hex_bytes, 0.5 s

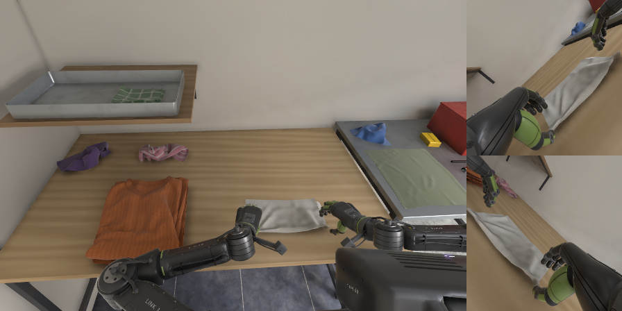R 337 722 504, -12 94 31, -34 -34 88, 46, tips 15 17 124, 21 77 125, 4 77 125, -12 78 121, -28 80 110. L 81 724 490, 8 94 33, -23 34 -91, 45, tips 15 -17 124, 21 -77 125, 4 -77 126, -13 -78 122, -28 -80 109. Base. Camera 777, 1 65 76, 100 -1 0

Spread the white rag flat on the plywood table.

75B9056979998766696E37FC7CD8008008258007FF8318017FF8338007FF8328017556FE69366386F9926DF7FE8398008007DB8008007DA8007FF7CB8008007DD800800800800
